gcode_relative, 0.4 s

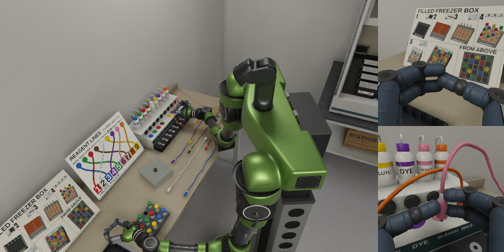R 386 -832 929, 61 -79 -1, -79 -60 11, 4, tips 0 -9 125, 12 11 130, -12 12 131. L 689 91 953, 100 -9 -2, -9 -99 -7, 0, tips 0 5 128, 12 -4 131, -12 -4 131. Base. Camera 233 731 2121, 4 -75 -67, -100 1 -7

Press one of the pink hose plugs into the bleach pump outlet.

T1 G91 G1 X11.1 Y-10.5 Z-6.6 A0.0 B0.0 C0.0 S0.0
T1 M100 (thumb) 0.0 -2.4 1.8
T1 M100 (index) 0.0 2.0 1.2
T1 M100 (middle) 0.0 1.7 1.6
